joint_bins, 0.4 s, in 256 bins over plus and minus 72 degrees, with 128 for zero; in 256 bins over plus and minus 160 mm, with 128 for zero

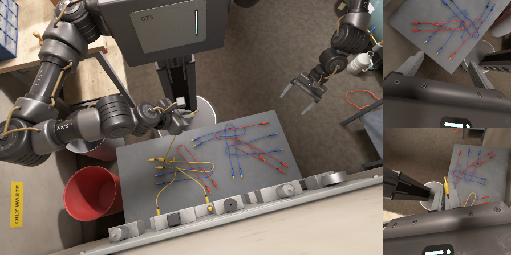R joints 89 29 -85 128 -53 9 80, 356 -6 381, -23 62 -75, 93 38 3, 10. L joints 58 95 -89 123 -35 5 51, 344 433 225, 29 -46 -84, -87 -49 -3, 99. Torso joints 915. Base. Camera 649 -33 1078, -33 4 -94, 22 97 -4

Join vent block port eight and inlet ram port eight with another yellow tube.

141 115 139 131 128 119 170 0 136 91 125 124 95 113 185 105 128 128 128 128
